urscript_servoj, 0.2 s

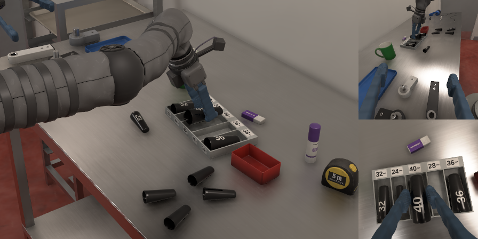R joints 88 4 -102 53 -126 77 36, 743 -15 906, 39 -2 -92, -5 -100 0, 33. L joints -9 63 23 96 -80 88 -111, 479 427 1036, 45 -81 -37, -89 -36 -29, 124. Camera 38 -1047 1668, 44 72 -53, 85 -52 1
servoj([1.5333, 0.0702, -1.7786, 0.9289, -2.2010, 1.3513, 0.6247]) # right
rq_move(188) # right
servoj([-0.1584, 1.1031, 0.4056, 1.6793, -1.3948, 1.5323, -1.9322]) # left
rq_move(0) # left

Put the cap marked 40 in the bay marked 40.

servoj([1.5258, 0.0657, -1.7786, 0.9165, -2.2007, 1.3454, 0.6220]) # right
rq_move(197) # right
